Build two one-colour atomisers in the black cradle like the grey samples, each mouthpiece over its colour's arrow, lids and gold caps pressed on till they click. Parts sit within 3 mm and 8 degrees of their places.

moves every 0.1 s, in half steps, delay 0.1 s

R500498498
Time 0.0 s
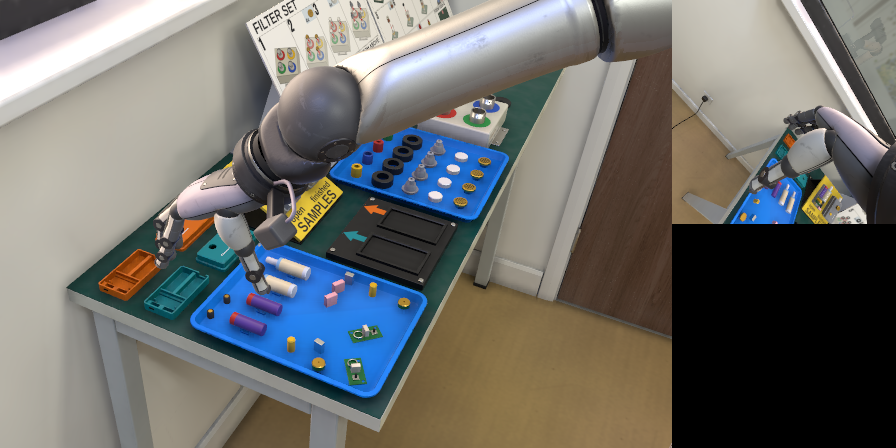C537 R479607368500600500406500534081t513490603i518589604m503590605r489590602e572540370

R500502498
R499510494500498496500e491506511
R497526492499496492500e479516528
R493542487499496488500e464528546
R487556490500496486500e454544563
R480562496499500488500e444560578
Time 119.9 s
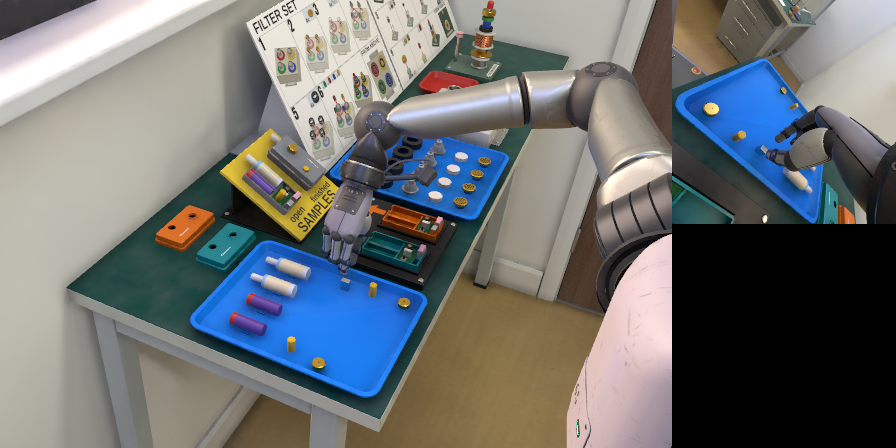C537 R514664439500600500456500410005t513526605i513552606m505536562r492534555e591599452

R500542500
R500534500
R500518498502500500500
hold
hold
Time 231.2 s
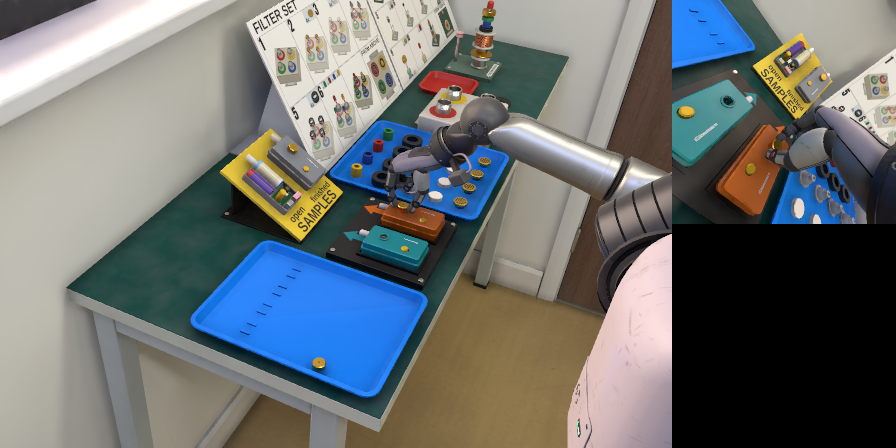C537 R537664479499600500409499542008t513525605i513554605m505537556r492535550e623630434

hold
Rt500498500m500500502r500499502
Rm500499503r500499504
R500496498i500501500m500498503r500499504
R500490498m500499503r500500503
R500482498r500500502
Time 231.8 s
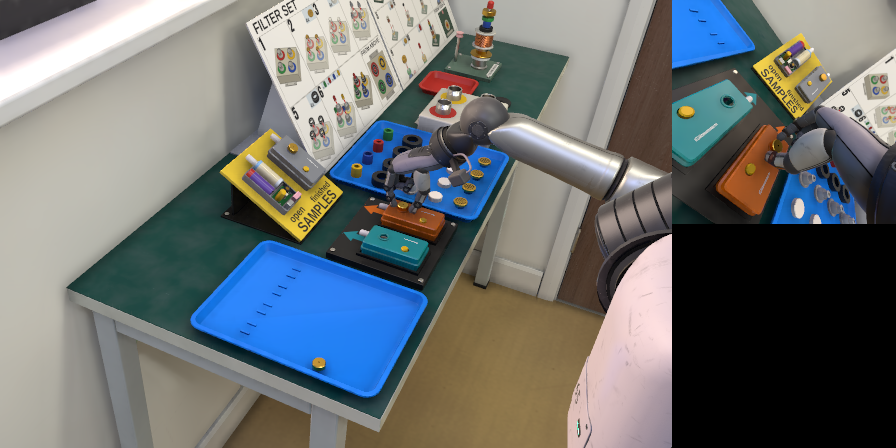C537 R537664479499600500409499542010t513523604i513556605m506536558r492534553e623630434

R498474498m500500502
R498474498m500501501
Rm500501501
Rm500501501
hold
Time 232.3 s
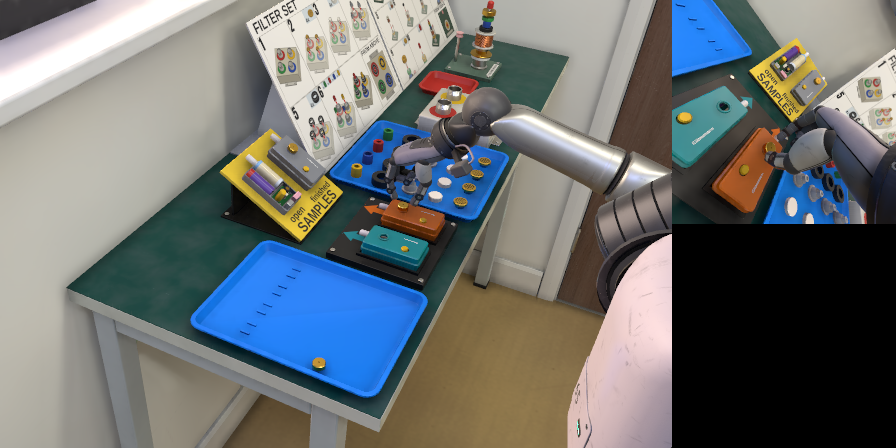C537 R537660479499600500409499542011t513523604i513557605m506536561r492534555e623629435

Rm500501501
hold
Rt500504500i500496500
Rt500505500i500495500
Rt500505500i500495500
Rt500505500i501495500
Rt500504500i501495500
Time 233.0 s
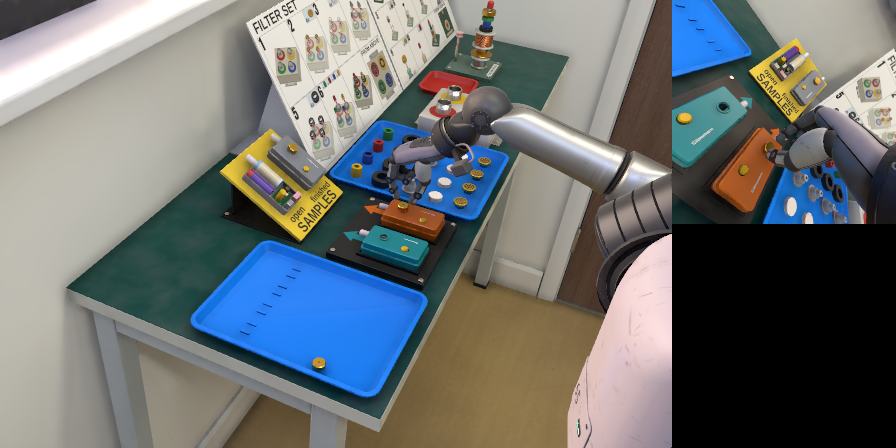C537 R537660479499600500409499542005t513527605i513552605m506537562r492534555e623629435

Rt500504500i501495500
Rt500505500i500495500
Ri500495500
Rt500505500i501495500
R500504502t500503499i501496499
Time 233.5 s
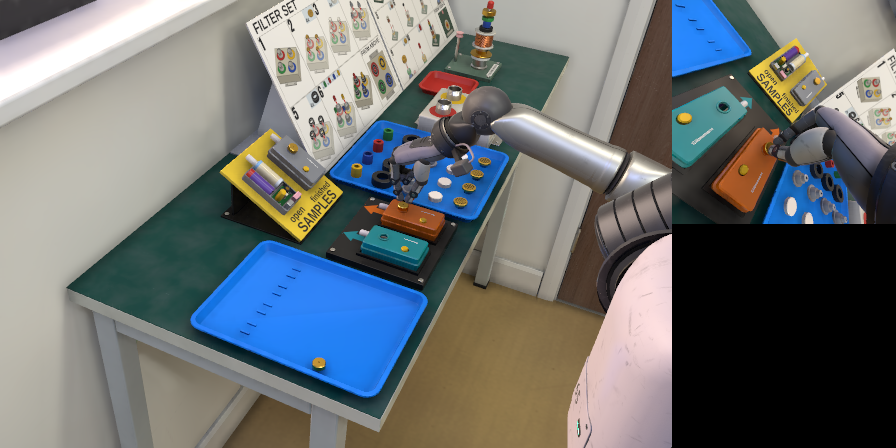C537 R537660479499600500409499542000t513533605i514546606m506537562r492534555e623629435

R500510502500500498500t500507498i501493498m500500498r500500498
R500514502t500506498m500500497
R498516500r500500497
R498518500500500498500m500500497
R498522498t501507498i501494498r500500498e498508498
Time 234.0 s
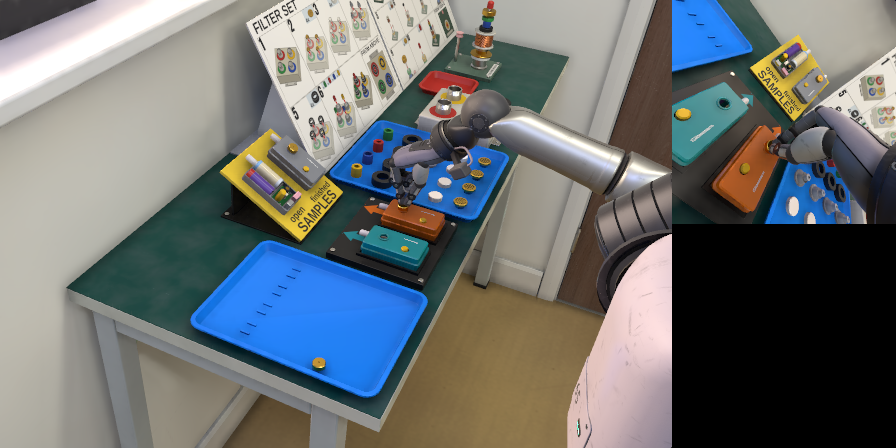C537 R537662480499600500409499542000t513534605i514543605m506537559r492534553e622629435

R498530498m500500498r500501498
R500534500i501494498m500500498
R500534498
R500532500r500500499
R500524500
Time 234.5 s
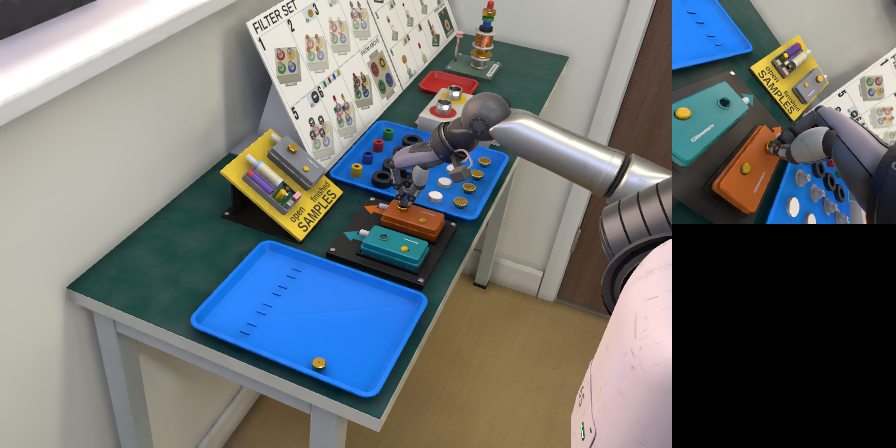C537 R537662480498600502409498542000t512534605i514542605m506537556r492535550e622630435

R500514500
R500498500
R500484498
R500470498
R498460496
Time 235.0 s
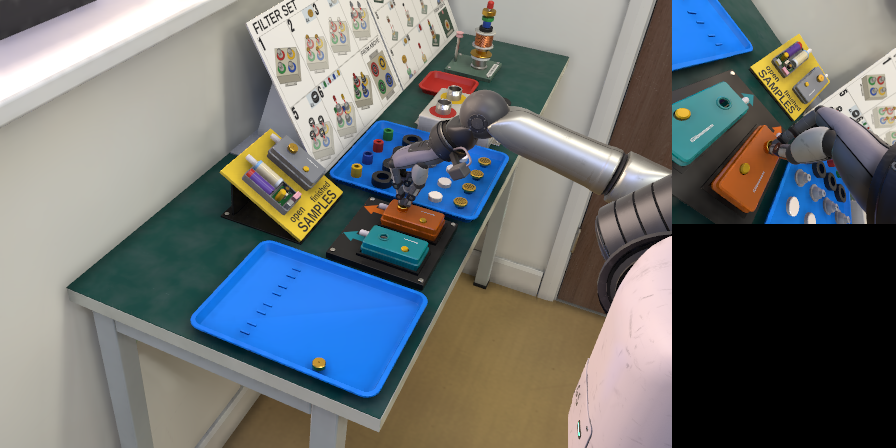C537 R537661480500600500409500542000t513534605i514542605m506537556r492535550e622629435

R498468496
Rm500500501r500500501
hold
hold
hold
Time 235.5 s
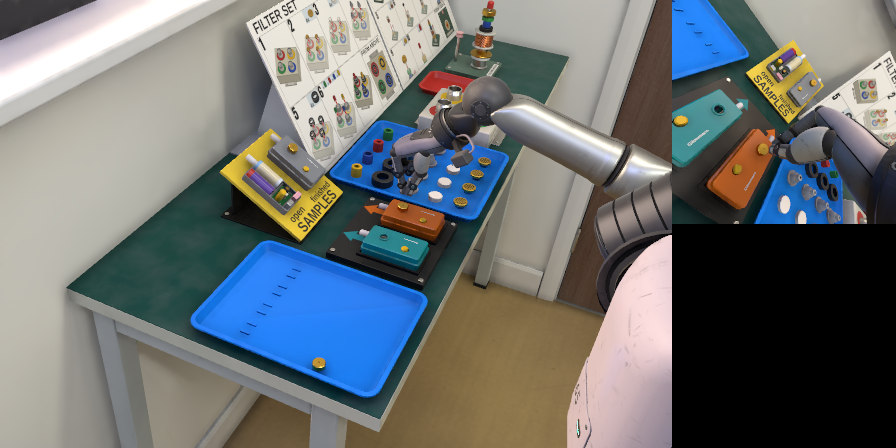C537 R537657480500600500409500542000t513534605i514542605m506537557r492535551e622628436

R498498498t501506499i501496499
Rm500500501
Rt500505498r500500501
Rt500504498i500498499m500500502r500500502
Rm500500502
Rt500505498i500497499
Rt500504499i500499500
Rm500500501r500499501
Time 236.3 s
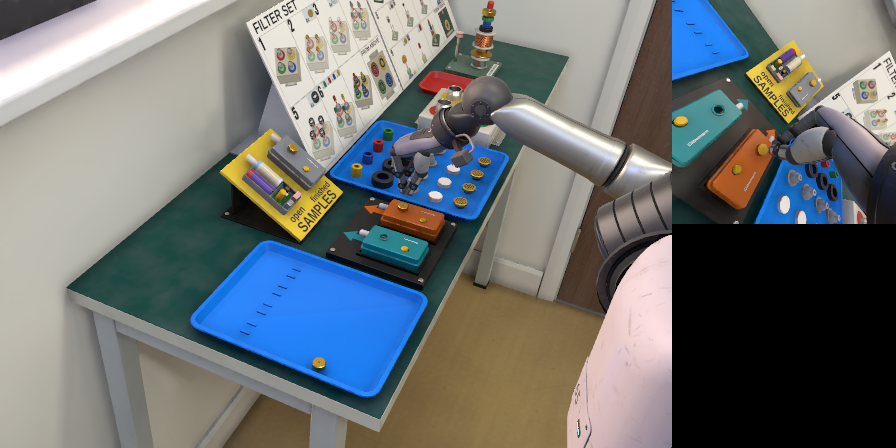C537 R537657480500600500409500542000t512533605i514542605m506537559r492535553e622628436

Rt501506498i501497499
R500508498m500500499r500500499
R500524498m500500498e499512494
R500534498
R498532500r500500499
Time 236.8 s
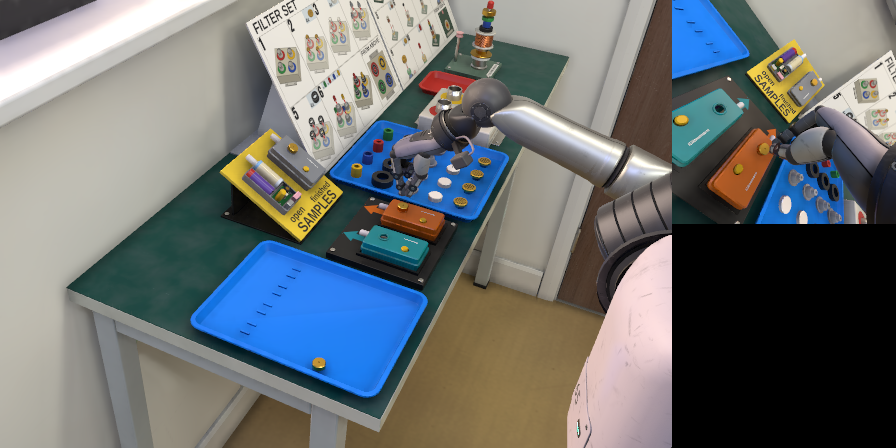C537 R537659480500600500409500542000t512535604i515544606m506537559r492534552e622629435

R498526500m500500499
R498522498
R500526498t501506498i501494498
R500536498t501507498m500500499r500501499
R500542498
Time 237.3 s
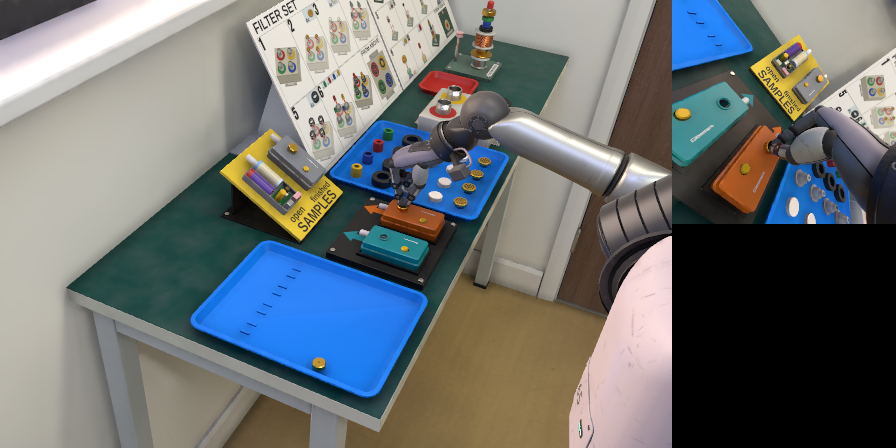C537 R537662480499600501409498542000t512535604i515543606m506537557r492534551e622629435

Rm500500499r500501499
R500536500i501493497m500500499r500500499
R500524500t501506498
R500510500t501508498
R500494498
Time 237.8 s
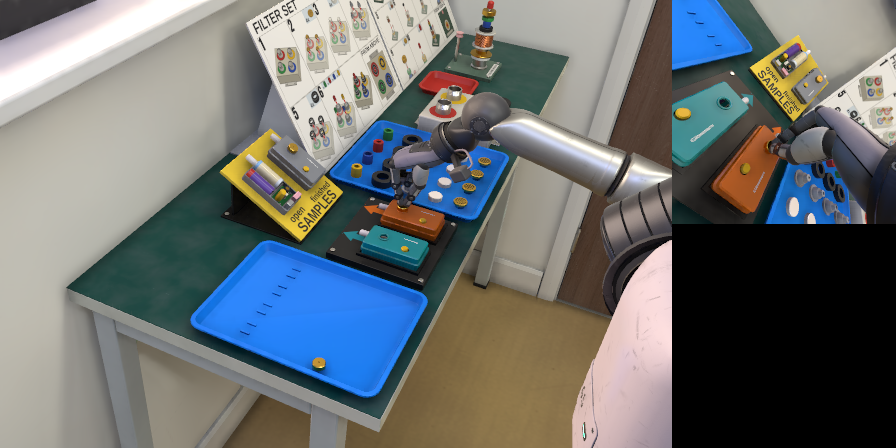C537 R537662480499600501409498542000t512535604i515544605m506537556r492535550e622629435

R500478498e500500500
R498466498e496498503
R498462496t501507498i500492498
R498474496
hold
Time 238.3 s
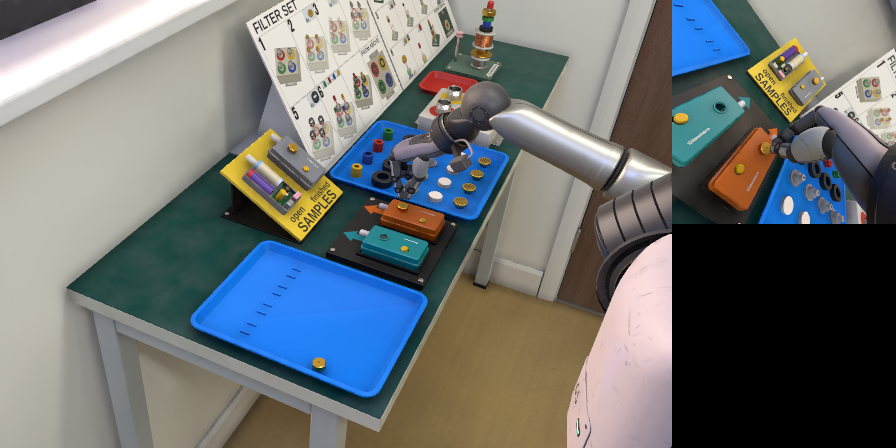C537 R537657480500600500409500542000t512536605i514544606m506537556r492535550e622629436

hold
Rt501506498i501493498
Rm500500501r500500501
Rt501505499i501495499m500500502
Rt501504499r500499502
Ri501497499m500500502r500499502
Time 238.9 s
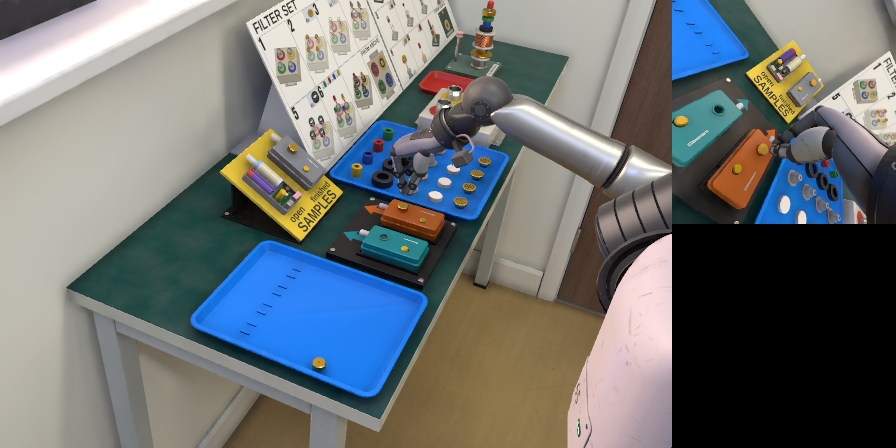C537 R537657480500600500409500542000t512534605i514543605m506537557r492535550e622628436

Rt501504498m500500502
Rr500500501
Rt501505498i501495498
Rm500500499r500500499
R497498494t501504499i501497499r500500499
R492498481500502500500t500497500i499504501m500500501r500500501
R483498458500508500500t501488500i499512501m500500503r500500503
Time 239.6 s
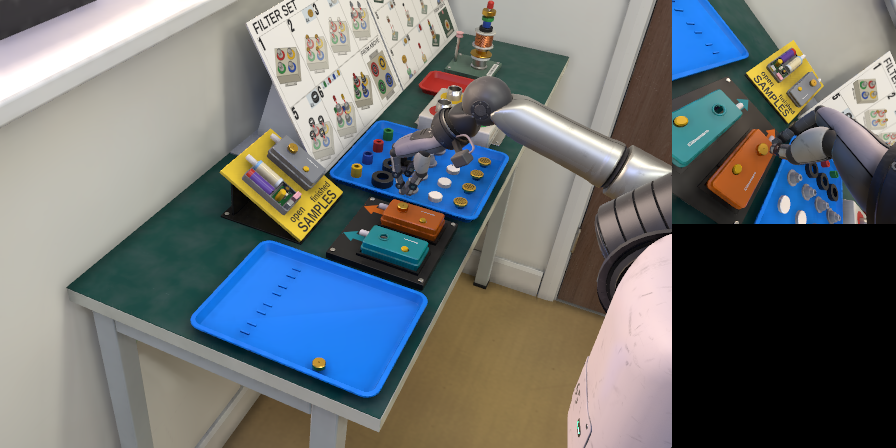C537 R537657480500600500409500542000t512535604i515543605m506537559r492534552e622628436

R470498428500514500500t500485500i498515500m500500504r500500504
R458498396500520500500i498511499e498504500
R447500371500524500500t500494500e487500509
R439500356500526500500e471490525
R436498347500528500500e448468544
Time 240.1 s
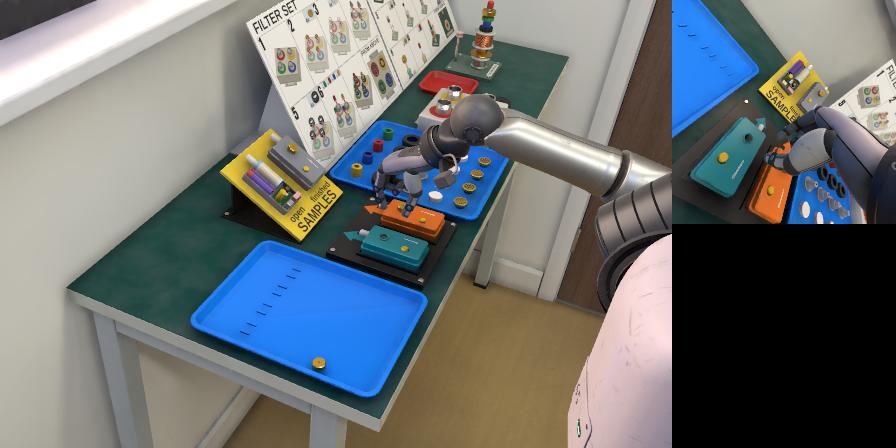C537 R529657460500600500415500553014t512521605i513558605m506537563r492534556e620628437

R439500354500528502500
R448502375500524502500
R458504394498520502500
R463506407498518502500
R466510415500518500500t500501500
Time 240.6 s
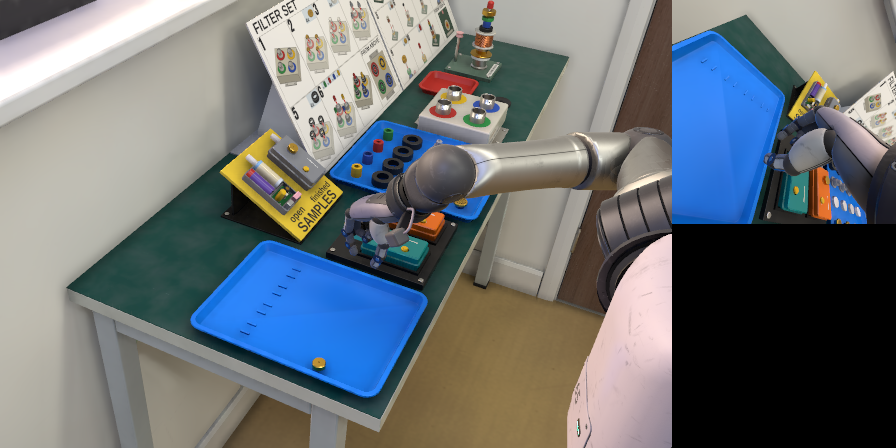C537 R518657435500600501425500566015t512520605i513558605m506537563r492534556e607616447

R467516420500518500500e347334512
R468520418498518500500e339376485
R465522409498518500500e338422471
R460528399498518500500
R458532396498518500500
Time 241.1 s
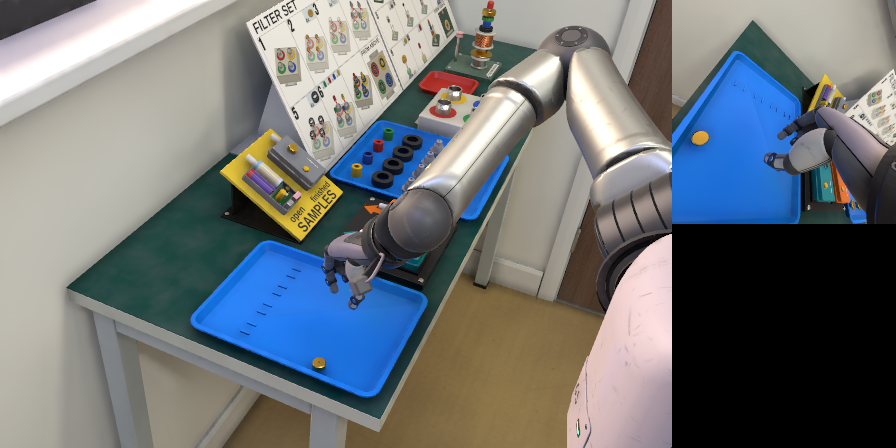C537 R511660417500600501434500575014t513521605i513558605m506537563r492534556e575586449

R466528411498514502500
R477520437498510502500
hold
R495502487
hold
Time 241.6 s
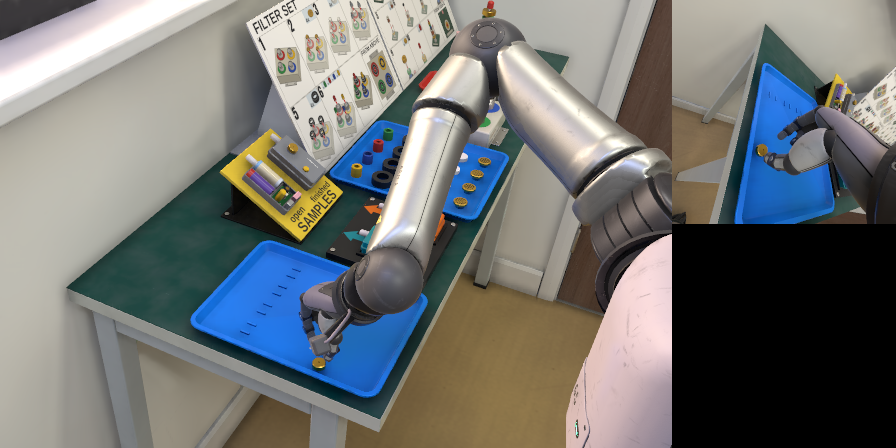C537 R505666401500600500442500582014t513521605i513558605m506537563r492534556e549583439

hold
hold
R502518498
R502536498
R502542498
R500534498
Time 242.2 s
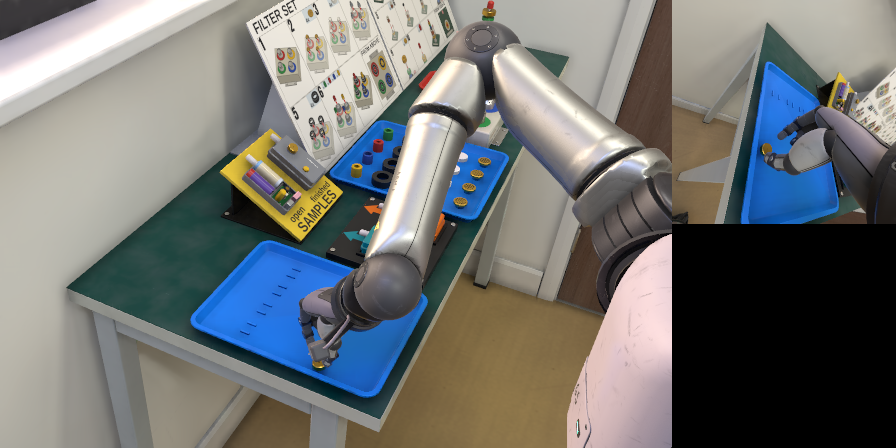C537 R505668401500600500442500582014t513521605i513558605m506537563r492534556e548584438

R500520498
hold
hold
hold
hold
hold
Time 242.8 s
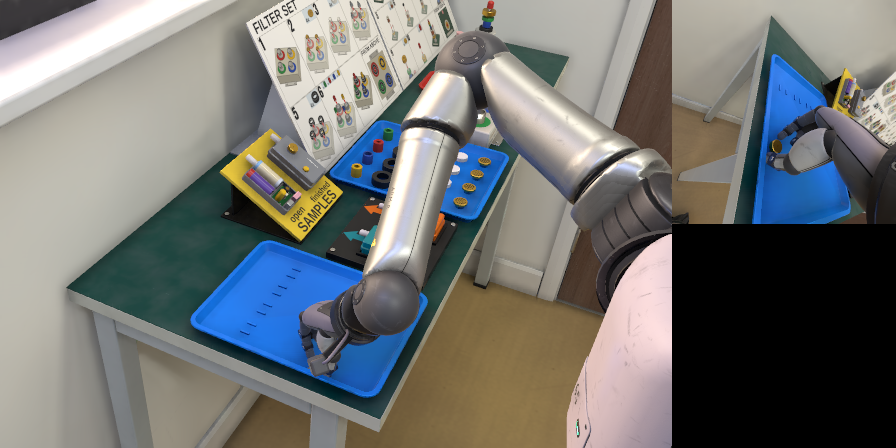C537 R505673401500600500442500582013t512521604i513558605m506537563r492534556e545586437

Rt500505500i500496500
hold
Rt500505500i500496500
Rt500505500i500496500
Rt500505500i500495500
Rt500502499i500497499
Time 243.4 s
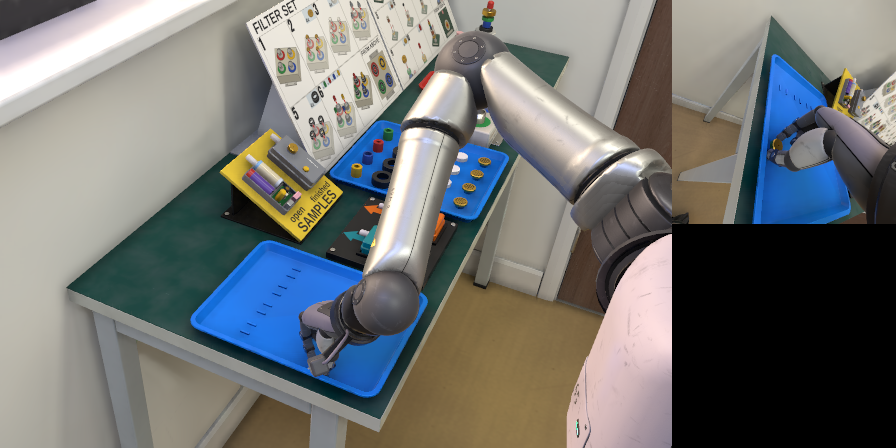C537 R505673401500600500442500582006t512527605i512554606m506537563r492534556e545586437

Rt501505498i501494498m500500498r500500498
Rm500500497
Rt501507498i501493498r500500497
Rm500500497
hold
Ri501494499m500500497r500500498
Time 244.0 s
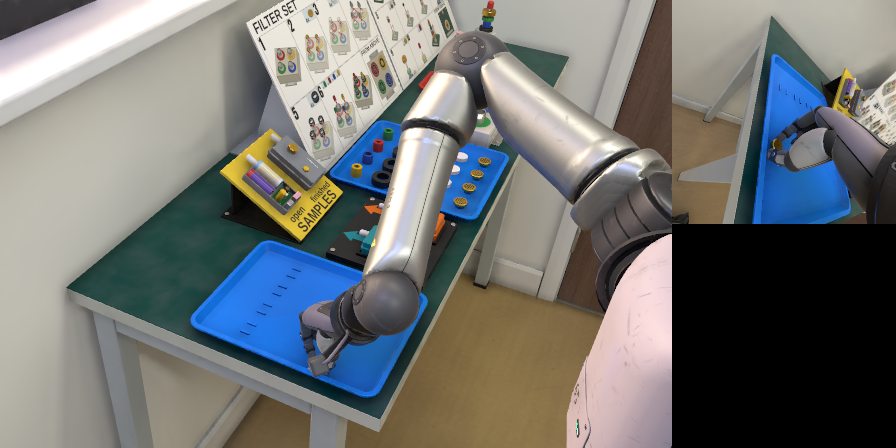C537 R505673401500600500442500582006t513527604i513553605m506537559r492534553e545586437

hold
hold
R500486498m500500499r500501498
R500470500
R507446513502496500500
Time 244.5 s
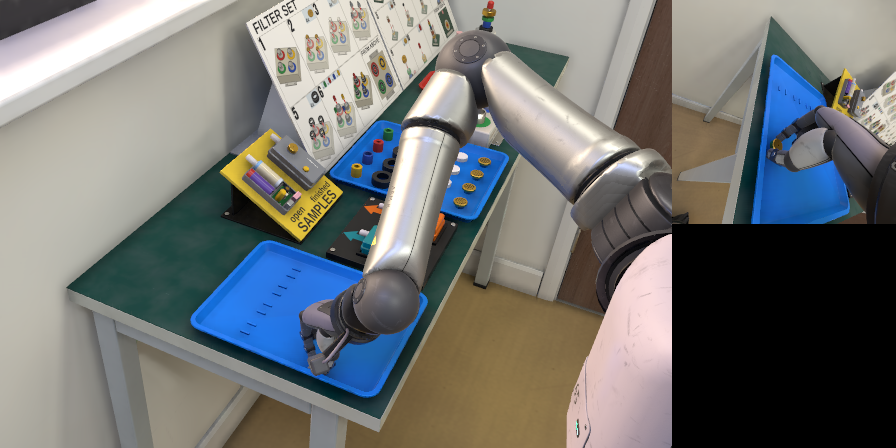C537 R505672401500600500442500582006t513527604i513553606m506537556r492535550e546586437

R514432534502492500500e576474537
R528440568502484500500e626494559
R539460595502476500500
R542480602502474500500
R539492591502476500500
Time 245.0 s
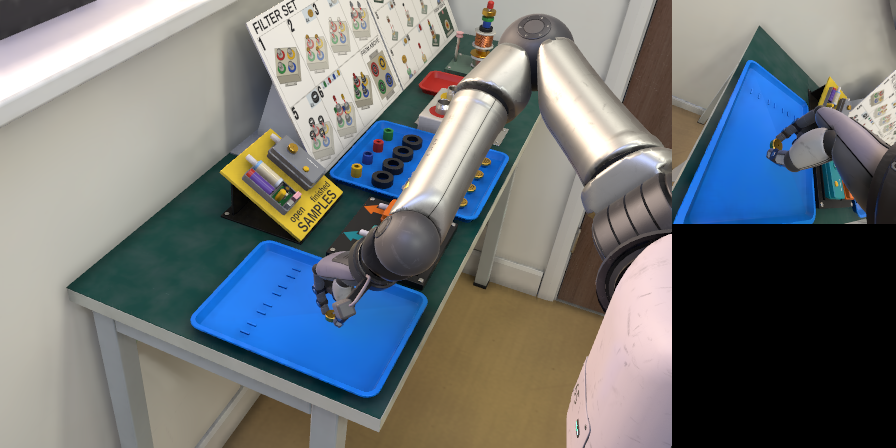C537 R509661414500600501434499575005t513527604i513553606m506537556r492535549e565583446

R535496581502478500500
R531500576502478502500
R534502587500474502500e662684455
R542502602502472502500
R550502619504472500500
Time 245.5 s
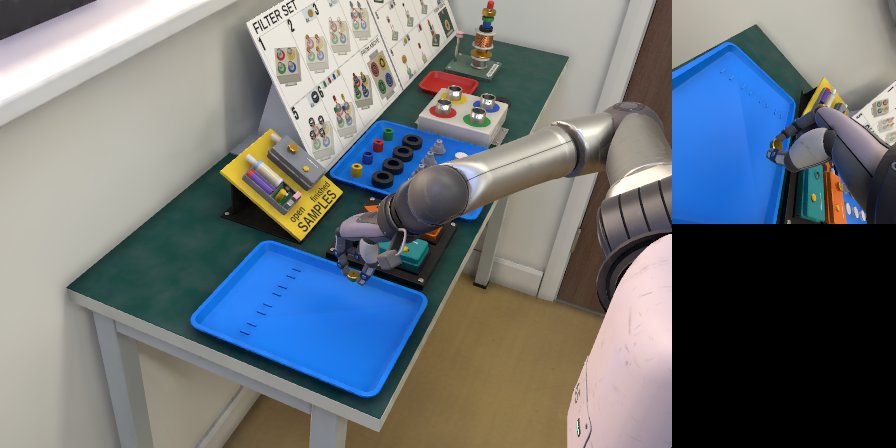C537 R516660432498600500422499562005t513527604i513553606m506537556r492535549e602611449

R557500630504470500500
R552500623504470500500
R542498602504474502500
R528500570504482502500
R516506538
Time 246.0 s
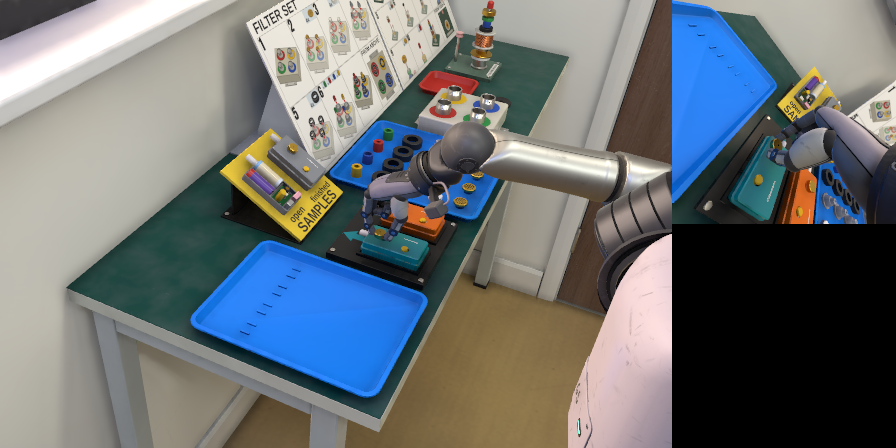C537 R527660457497600501411497545005t513527604i513553606m506537556r492535549e622626436

R506510515
hold
hold
hold
R498500498
hold
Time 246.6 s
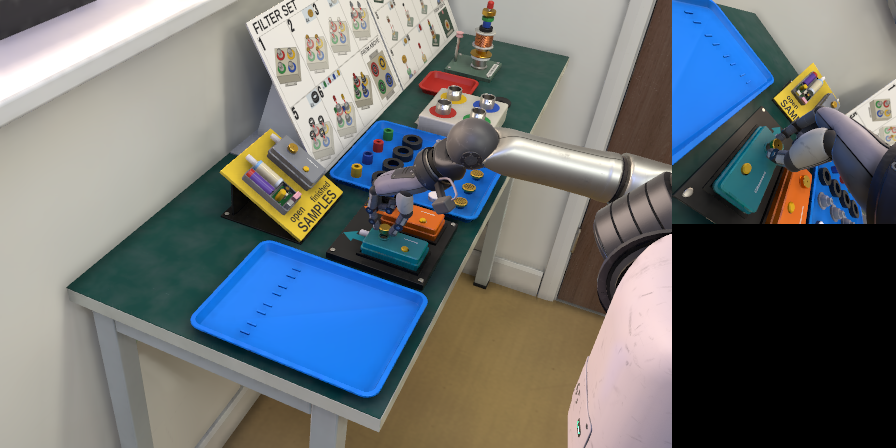C537 R528662460497600502409496542005t513527604i513553606m506537556r492535549e624626435

hold
R498502498
R500508500500498498500
R500512500
R500512500e502508496
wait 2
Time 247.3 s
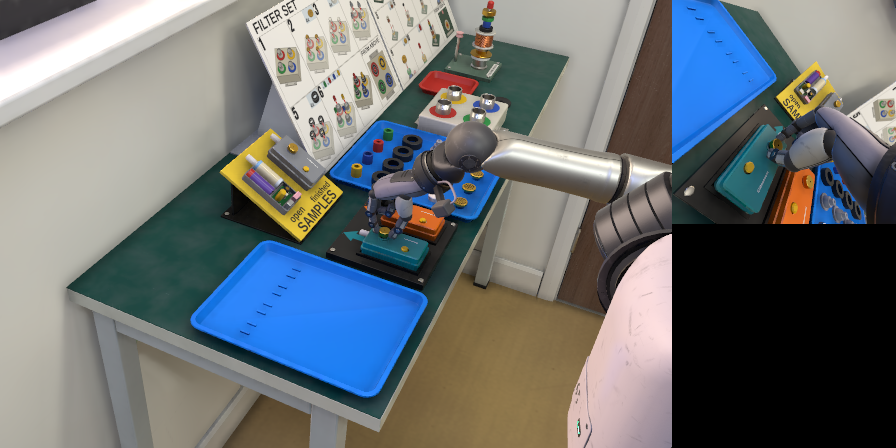C537 R528664461497600502409497541005t513527604i513553606m506537556r492535549e624627435

R498500498
hold
R498500498
hold
Rt500503499i500496499
Rt500501500i500499500
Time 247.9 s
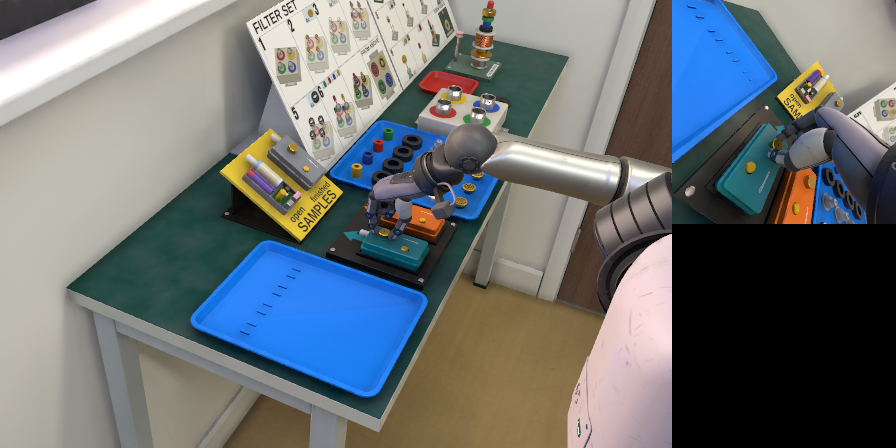C537 R528664461497600502409497541005t513527604i513553606m506537556r492535549e624627435

Rt500499500i500501500
Rt500497500i500503500
Rt500497500i500503500
Rt500497500
hold
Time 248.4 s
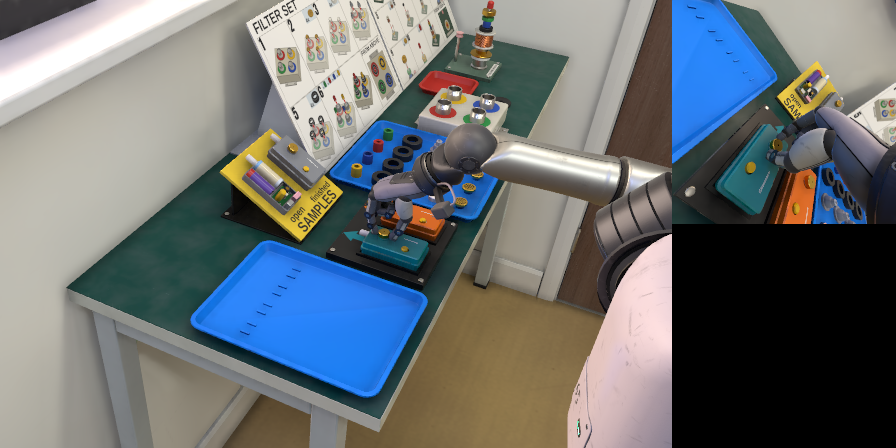C537 R528664461497600502409497541010t512524604i513557606m506537556r492535549e624627435

Rt500498500
R500496498t500498500
R500492498
R500484498m500500501r500500501
R498476498m500500502r500499503
R498474498r500499504
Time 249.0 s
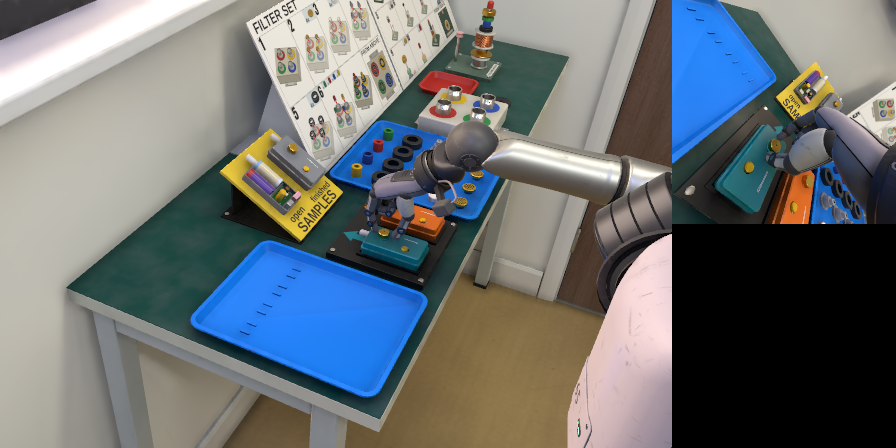C537 R528662460497600502409497541012t512522604i513557606m506537557r492535550e624627435

Rr500499504
R498490498i500499499m499500502
Rr500500502
hold
Rm500500502
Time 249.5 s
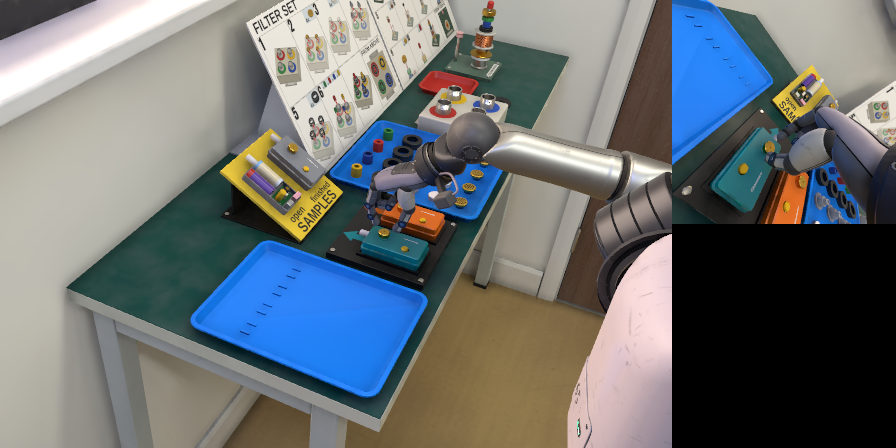C537 R528660460497600502409497541012t512522604i513556605m505537560r492534555e623626435

Rt501503500i500498500m500500503
Rt501504500i500496500
Rt500504500
Rt500504500i500496500
Rt500503500i500496500
Rt500503500i500496500
